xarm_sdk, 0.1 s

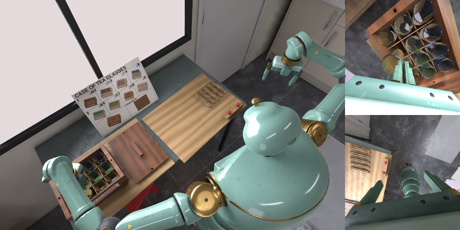R 340 -361 317, 1 0 -100, -74 -67 -1, 110. L 389 643 174, -6 3 -100, 83 -56 -7, 5. Base. Camera 7 353 1066, 48 -22 -85, -48 -87 -5
right.set_servo_cartesian([340.4, -361.0, 316.7, -179.4, -0.2, -47.7])
right.set_gripper_position(850)
left.set_servo_cartesian([389.4, 643.3, 173.6, -175.9, 0.4, 55.9])
left.set_gripper_position(39)
base.move(0.0, 0.0, 0.0)

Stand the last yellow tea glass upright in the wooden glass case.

right.set_servo_cartesian([340.8, -361.2, 316.6, -179.4, -0.2, -47.8])
left.set_servo_cartesian([388.9, 643.7, 133.1, -175.8, 0.3, 56.0])
left.set_gripper_position(0)
base.move(0.0, 0.1, 0.0)
